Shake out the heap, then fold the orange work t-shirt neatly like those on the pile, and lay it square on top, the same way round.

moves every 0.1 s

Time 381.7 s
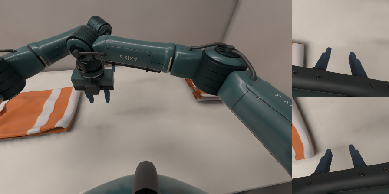C544 R457586333488598514599510512044e537540309 L453586387487593534599511508046e416545309 E500543

hold
hold
R499500500500500501503 L499500500
R495503499499499503500 L494503498498499503500
R490506498497499507500 L488506496495497507503
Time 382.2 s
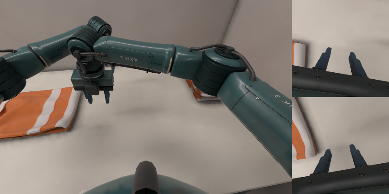C544 R455587333485598513598513512047e537541309 L451587386484593532599514509046e416545309 E500543

R484510498495498511500 L481509494492496511500
R480512497495498514500 L475512493490495513504
R477513497494498515500 L473513492489494514500
R477513497494497515504 L472512492489494514500
R477513496494497515500 L473511492489494515500
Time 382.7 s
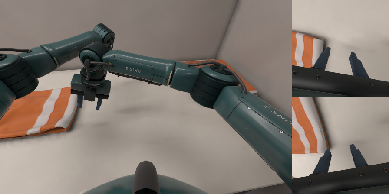C544 R444593331460592502591539514051e538551309 L438593383459591512591539514050e422545310 E500543

R477513496494497515504 L473511492489494515503
R478512496494497516500 L474512492490494514500
R479512496494498515500 L474511492490494514500
R482509497495498512500 L479508494491495512500
R487506498497498509500 L485505495494497509500
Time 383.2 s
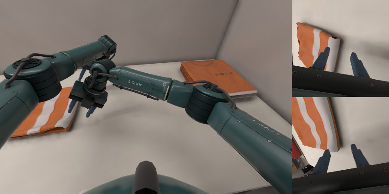C544 R433599330439579490578562513053e537563307 L425599379439578491577562513053e435548312 E500543

R493503499499499506500 L492503497497499505500
hold
hold
hold
R498503499 L498503500
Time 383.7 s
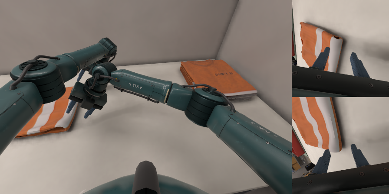C544 R432600330436576490575565513053e537565306 L424600378436576490576564512053e437549312 E500543

R495506498499500501503 L495506499500500500503
R491508497499500502500 L493509498
R490509497499500503500 L491510498
R489510497500500503500 L489510497
R488510497499500503500 L488509497
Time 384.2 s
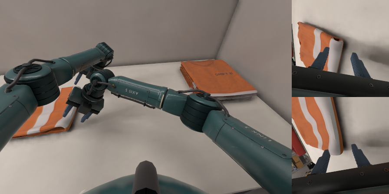C544 R427604328433573489572568512056e534568304 L419604377436576490575565512056e433551312 E500543

R487508497499500503500 L488508497500500501500
R487506498500500503500 L488507498
R487505498500500503500 L488506498
R487505498500501502500 L487505498
R486504498 L487504498
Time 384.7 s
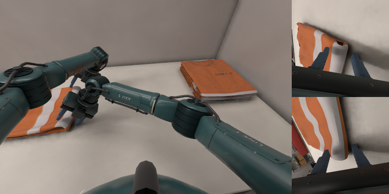C544 R420607327430570489569571511056e528570301 L413608376436576490575565512056e427553311 E500543

R486503498500500501500 L487503498
R488502498 L489502498
R490503498500500500494 L491502499500500500494
hold
R498502500500500501494 L499502500500500500494
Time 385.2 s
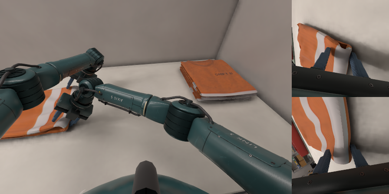C544 R416608326430570489569571511045e522569299 L409608375436576490575565512045e423553310 E500543

R501503501 L501502501
R502502501500500500493 L502502501500500500492
R503503501 L503502500
R503502501500500500494 L503502500500500500495
R503503501 L503502501
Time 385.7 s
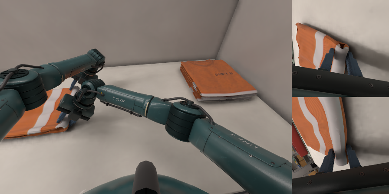C544 R417609327429570489569572511031e523570299 L410610376436576490575565512032e425554310 E500543

R502502500500500500494 L503502501500500500493
R502502500 L503503500
R503503500500500500494 L503502500500500500494
R503503501 L503502501
R503503501500500500494 L503502501500500500494
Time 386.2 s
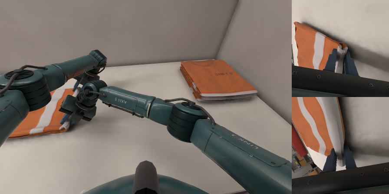C544 R418611327429570489569572511019e524571300 L411611376436576490575565512019e427554311 E500543

R503503501 L502503500
R502503500500500500495 L502503500500500500495
R502503500 L503502501
R503503500 L504503501
hold
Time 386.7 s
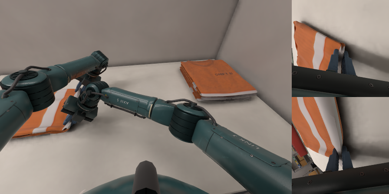C544 R419611327429569489568572511010e526572300 L413612376435575490574566512011e429555311 E500543

hold
hold
R501503501499500499495 L500502500500500499494
R501503501499500499495 L501502500500500499494
R501503500 L501502501500500499495
L501504501
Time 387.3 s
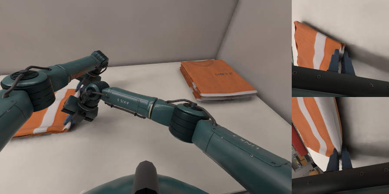C543 R419611327429569488568572510008e526572300 L412611376435575490574566513009e429555311 E500543

hold
L501504500500500499495
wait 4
R502500501500500498500 L501500500
R503495501501500497500 L502496500
R504490501501500496500 L503490501500501498500
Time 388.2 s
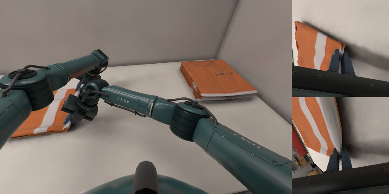C544 R420610327430570489570571511007e526571300 L413610376436576490575565513008e428554311 E500543

R504485501501500495500 L503484501500501498500
R505479500501500494500 L504478500500501498500
R505474499501501493500 L505475499500501497500
R507470500501501492500 L507471499500501496500
R509465499502500492500 L508467499500501496500
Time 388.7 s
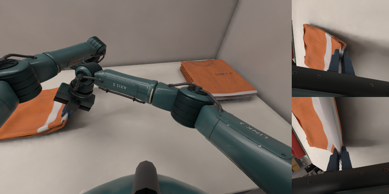C544 R423597327439579491578562512007e527562304 L416597376440579491579561511008e424548311 E500543

R511462498502500492500 L511463499500500494500
R512460497501500492500 L512461498500500493500
R513459496501500491500 L514459496501500492500
R514459495501500491500 L515460495501500491500
R515460495501500491500 L515460495501500491500e497473496
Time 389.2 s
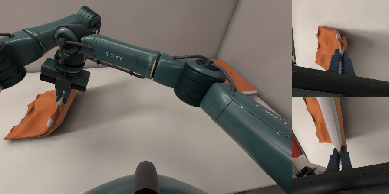C544 R429578325450587493586550513007e527546306 L422578374450586493586551512008e421537310 E500543

R516460494501500491500 L515461495501500491500e499469495
R516461494501500491500 L516461494501500491500e501470495
R516461493501500491500 L516462493501499491500e503470494
R517460493501499491500 L517461493501499491500e505468492
R519459492501499490500 L517460493501499490500e507468491
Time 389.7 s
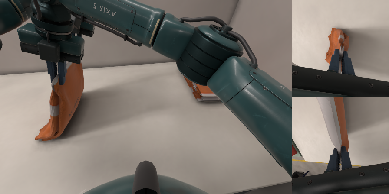C544 R439555322467594495593534514007e526530305 L432555371466594494593534513008e421520307 E500543

R520460492501499490500e498463489 L517460492502499490500e507469491
R520460491502498490500e500458486 L518460491502498490500e508472490
R521461492502497490500e501459483 L518461491502497490500
R522463492501497491500e501461482 L518463491501497490500
R522467492501497491500e501465482 L517468492501497491500
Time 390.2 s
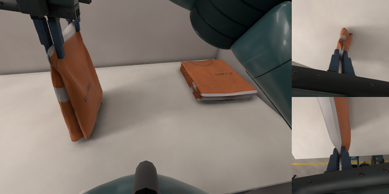C544 R450534317484599497597517519007e526509297 L441535366484599496597517518008e426507302 E500543

R523470493502497491500e501469482 L516471493502497491500
R523473494502495491500e503473483 L515474493502495491500e508486493
R525476495502493492500e505478486 L513477492502493492500e506485491
R527478497502491493500e510480489 L511478492502490493500e501486491
R530480498502488493500e513480489 L510479491502487493500e496489492
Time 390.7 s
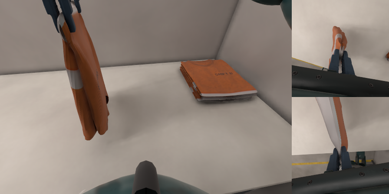C544 R464521315498600500595502531007e529496289 L448522362498600499595502531008e429500298 E500543

R532481499502485493500e516480489 L508481490503485493500e491490491
R532482500502483493500e517483490 L506483489503483493500e486491489
R532484503503483493500e518483489 L505485489503482493500
R531487505504483493500e518482488 L506488490504483493500
R529490507504484493500e518485487 L506491492504484493500
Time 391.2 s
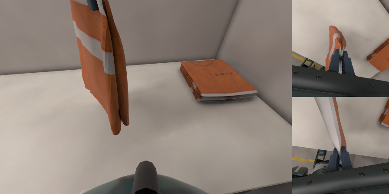C544 R480513316510599507581488558007e538486283 L452514356509599506581489557008e422495293 E500543

R527492508504485493500e517488489 L506493493505485494500
R525494510505486493500e517491493 L507495495505486494500
R524495512506486494500e518494496 L507495496506486494500
R523496513506486494500 L507496496506485493500
R522496514507486494500 L506496496507485494500
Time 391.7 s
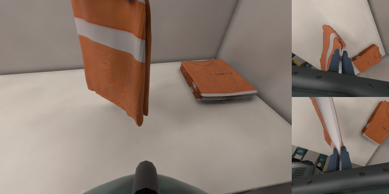C544 R493510322517596520561473575007e547481280 L455511353517597519561474575008e412493287 E500543

R521496516507486494500 L506496497507486494500
R520496517507486494500 L507497498507486495500
R520497518508486495500 L507497499508486495500
R519497519509487495500 L507497499509487495500
R518497519509487496500 L508497499509487495500
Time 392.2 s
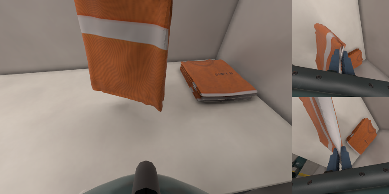C544 R504509331519590538538457582007e558481280 L459509353519591538539458582008e405492281 E500543

R517497520509487496500 L509498500509487496500
R518498521509487496500 L510499501509487497500
R518498521510488496500 L510499502510488497500
R517499521511489497500 L511499503511489497500
R516499521511490498500 L512499504511489497500
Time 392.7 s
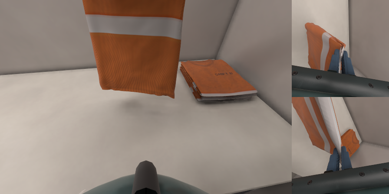C544 R513508342514580558517441579007e570482280 L465509353514581557518441579008e404489276 E500543

R517500524511490498500 L514499506511490497500
R518500526512490498500 L514500509512490498500
R517499530512490498500 L513500514513490499500
R516499534513491498500 L514500519513491499500
R515500539514491499500 L514500524513491499500
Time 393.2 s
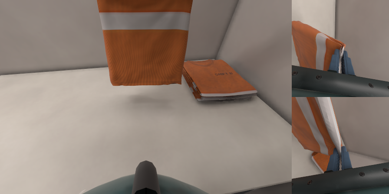C544 R522508358504565576502424565007e583487281 L473509361505566575503425566008e409485276 E500543

R515500541514491500500 L514500527514491499500
R515500541513492500500 L514499528514492500500
R514499539513494500500 L513499527513493501500
R512499535512495501500 L511499525512494501500
R510499532510495501500 L510500523511495501500
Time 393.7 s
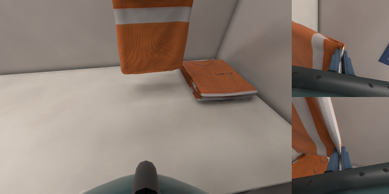C544 R529508378493547588495412547007e590496285 L480508375494548588496412548008e422484281 E500543

R509499527509496501500 L508500520509496500500
R507499522508497501500 L506500517507497500500
R505499516506498501500 L505499512506498501500e506509513
R504499512504498500500 L504499508505498501500e500514516
R502500506502499500500 L501500504e498511511
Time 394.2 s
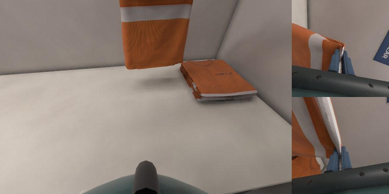C544 R531508388488538592493408538007e592501288 L483509382489539592495408538008e428488288 E500543

L500500502
hold
hold
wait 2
L499499499
hold
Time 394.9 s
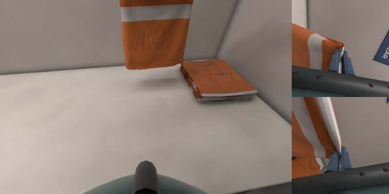C544 R531507388488538592494408538007e593501288 L483509382489538592495408538008e427489289 E500543

hold
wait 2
E498493
E491471
E482443
E476421
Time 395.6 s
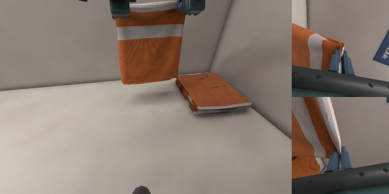C536 R525510388485538591492408537007e590504291 L476511380485538591493408538008e425492285 E498535

E475418
E482439
hold
hold
hold
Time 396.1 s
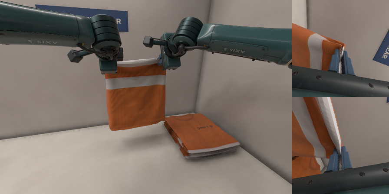C521 R513516390478538590490408537007e585510297 L465517378478538590491408537008e421497279 E493520

hold
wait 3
E490512
E469536
E447561
E438573
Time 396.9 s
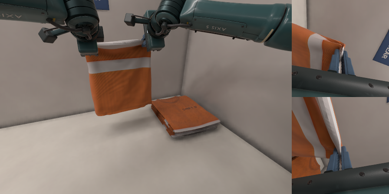C527 R496514390469538587486408535007e578507306 L450514374469538587487408536008e416495271 E487527

E448561
hold
hold
hold
hold
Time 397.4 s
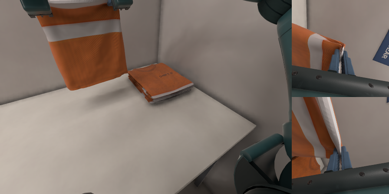C540 R467509388454538580480408532007e562503319 L425510363454538580481408533008e410490256 E477539

hold
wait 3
Re500504503
Re500515510
R500500501e498525515
R500501501e496528515
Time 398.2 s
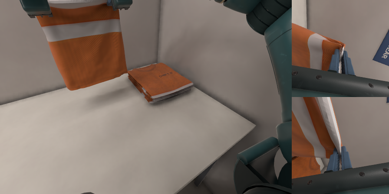C540 R467509388453538580480408532007e562508323 L424510363454538580481408533008e410490256 E477539

Re495528514
Re493528513
Re491528512
Re489529511
R499500500e486530510
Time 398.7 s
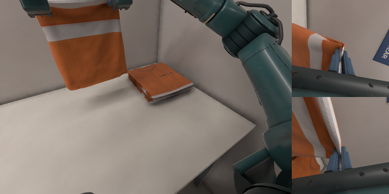C540 R467509388453538580480408532007e558523330 L425510363454538580481408533008e410490256 E477539

Re485529508
Re483527506
Re480527505
Re480528503
Re476525502
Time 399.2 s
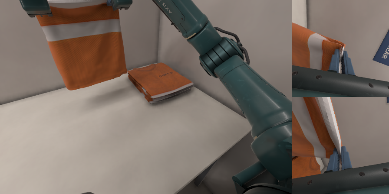C540 R467509388453538580480407532007e548537333 L424510363454538580481408533008e410490256 E477539

R499500500e475525500 Le499500499
Re474524498 Le500501499
Re471523496
Re470519494
Re469518492
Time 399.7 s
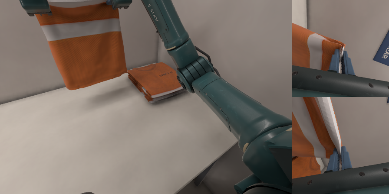C540 R467508388453538580480407532007e534550332 L425509363454538580481408533008e410490256 E477539

R500499499e478513493
Re490508496 L499501499501500500500
hold
hold
R500500500501500500500
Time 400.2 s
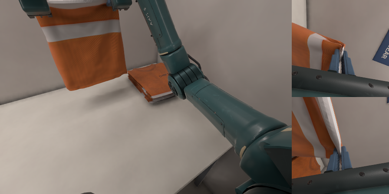C540 R467509388454538580480407532007e528554330 L424510363454538580481408533008e409490255 E477539

hold
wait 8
R500499500 L500499500
R500495500e500495500 L500495500e500496500
R500488500e500488500 L500489500e500489500
R500483499e500484500 L500484500e500484500
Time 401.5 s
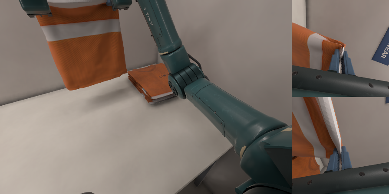C540 R467509388454537580480407532007e528553330 L424510363454538580481408533008e410490255 E477539

R500485499e500485500 L500485500e500485500
R500492500 L500491500e500491500
hold
hold
hold
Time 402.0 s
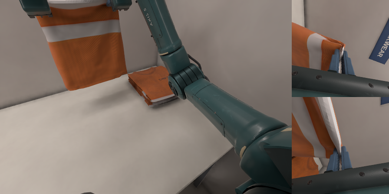C540 R467509388454537580480407532007e528554330 L424510363454538580481408533008e410490256 E477539

hold
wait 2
B500497500
B501491499
B502485498
B503480497
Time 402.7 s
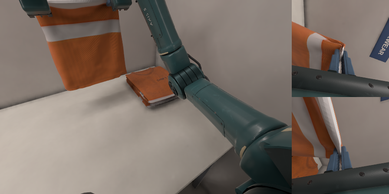C539 R467509388454537580480407532007e527553329 L424510363454538580481408533008e409490255 E477539

B504475497
B504471497
B504468496
B504465495
B505464495
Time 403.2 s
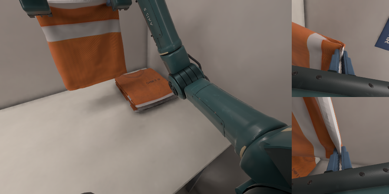C539 R467509388454537580480407532007e526553329 L424510363454538580481408533008e408490254 E477539

B505463496
B505464496
B504465496
B504467496
B504470496
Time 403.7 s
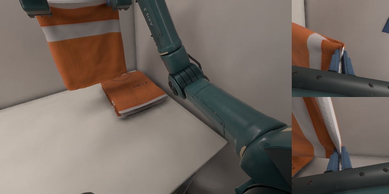C539 R467509388453537580480407532007e526554329 L424510363454538580481408533008e408490255 E477539

B504473496
B503478497
B502482498
B501488499
B501494499
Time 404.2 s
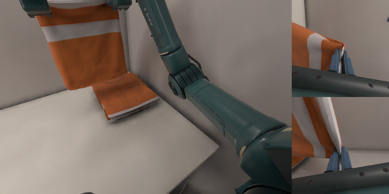C540 R467509388453537580480407532007e527554330 L424510363454538580481408533008e409490255 E477539

hold
hold
hold
hold
hold
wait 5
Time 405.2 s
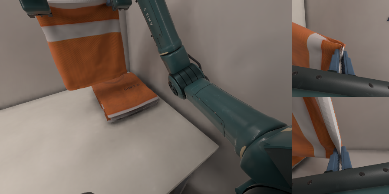C540 R467509388454537580480407532007e528553330 L424510363454538580481408533008e410490256 E477539

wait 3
R500501503 L500501503
R500502507501500501500e507500502 L500502506502501501500
R500504511502500501500e513498504 L500504511
R501505514503500501500e515499504 L500504514503502501500
R501506518503500502500e516498504 L500505517503502501500e499511512
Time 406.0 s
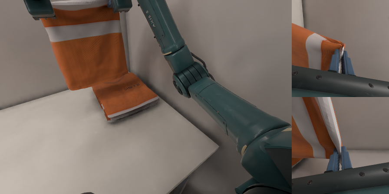C540 R467510392453535581481406530007e532553331 L424512367455536582482407531008e410492258 E477539

R500507522503500502500e517498504 L500506521504503502500e499515514
R500509526504500502500e518497504 L500508525505503502500e501517517
R500510529505500503500e518496503 L500508528505504502500e502517517
R500510531505500503500e518494503 L501509529505504503500e503519518
R500511532505499503500e510497502 L501510531506504503500
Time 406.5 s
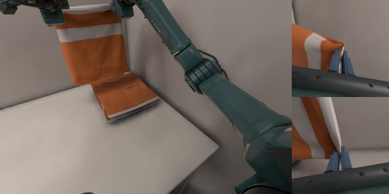C539 R467515405452529583485404524007e541551333 L424515379459530586486405526008e411501267 E477539

R501511532505499503500e502501501 L501510531506504503500
R501512532505500503500 L501510531506505502500e504527520
R500511532505500503500 L500510531506505502500
R499511532505500503500 L498510531506504503500
R500510532505500503500 L501508530506504503500
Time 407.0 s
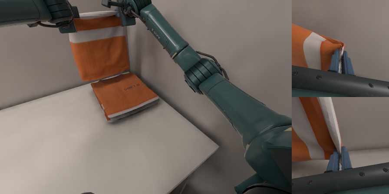C540 R467521424450519585490402516007e540551332 L425522397465519592492402517007e416513277 E477539

R501509530505500503500 L501508528505504503500
R501508526504500503500 L500508525505504502500
R500508523504500502500 L500506523505503502500
R500506519503500502500 L500504519504502502500
R500504515503500502500 L501503515503502501500
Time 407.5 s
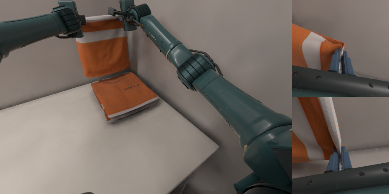C540 R466526437449511585494401509007e533547331 L425526410470511595497401511007e427525285 E477539

R501503512 L500502511503502501500
R500502509 L500501508
L500500504
R500500501 L500499501501500500500
hold
